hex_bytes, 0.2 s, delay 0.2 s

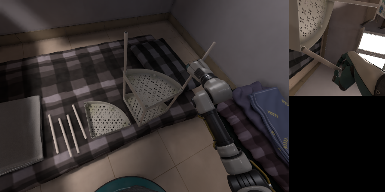R 336 472 448, 49 48 73, -80 -8 59, 1, tips 17 36 105, 20 58 107, 6 45 62, -10 43 57, -21 38 54. Base. Head -17 32. Camera 1018, 13 86 49, 99 -15 0

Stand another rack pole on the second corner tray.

8007FA77C7EA6E97FAFFA800800800800800800800800800800800800800800800800800800800800
